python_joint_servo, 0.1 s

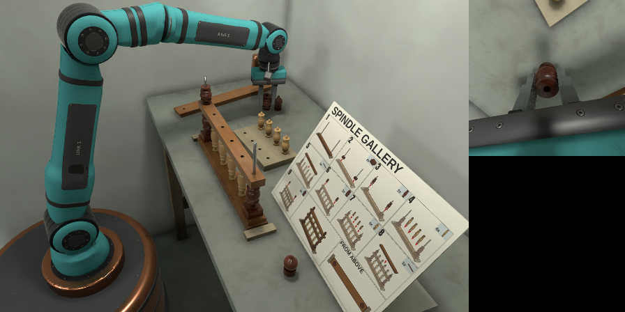R joints -20 13 93 0 73 -66, 741 245 68, 0 0 -100, -100 7 0, 31. Camera 413 -864 718, 15 78 -61, 98 -19 0
arm.servo_j([-0.347, 0.233, 1.625, -0.004, 1.282, -1.155])
arm.gripper.move(0.031)

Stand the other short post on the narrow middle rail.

arm.servo_j([-0.323, 0.194, 1.547, -0.005, 1.401, -1.179])
arm.gripper.move(0.000)
